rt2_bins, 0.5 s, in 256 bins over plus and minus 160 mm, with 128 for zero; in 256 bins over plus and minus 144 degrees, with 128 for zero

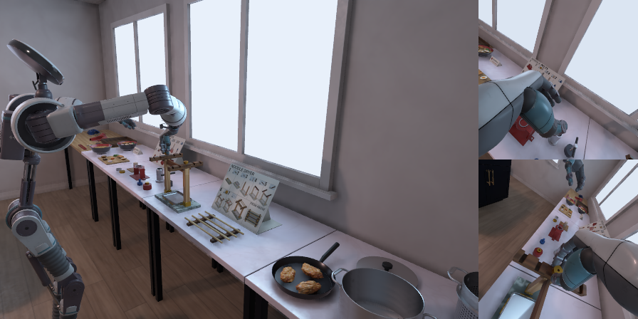R 697 55 1110, 0 0 -100, 3 100 0, 17, tips 22 40 153, 33 76 155, 9 77 154. L 616 431 1230, 58 -58 -58, -70 -71 0, 47, tips 21 -24 153, 30 -91 155, 6 -91 154. Base. Camera -161 -1717 1577, 62 74 -26, 77 -63 3

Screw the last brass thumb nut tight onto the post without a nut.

0 128 128 128 128 128 138 215 126 114 132 129 136 131 128 136 131 128 128 128 128 128 128 156 128 128 128 128 128 128 128 128 128 128 128 128
